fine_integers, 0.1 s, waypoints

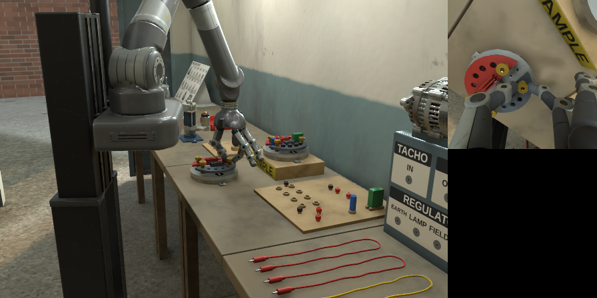R 311 357 880, 0 0 -100, 88 -48 1, 16, tips 0 -20 174, 30 108 170, 0 19 177, -30 105 171. Base. Camera 256 -1108 1353, 2 96 -29, 100 -3 -1
31079,35658,87952,26943,16051,12,1608,0,-2015,17433,3034,10781,17001,0,1923,17663,-3034,10526,17134,0,0,0

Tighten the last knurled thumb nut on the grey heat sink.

31076,35557,88100,28976,12123,-76,3,0,1390,15630,3034,10330,17278,0,-3077,14461,-3034,9707,17548,1,0,-2
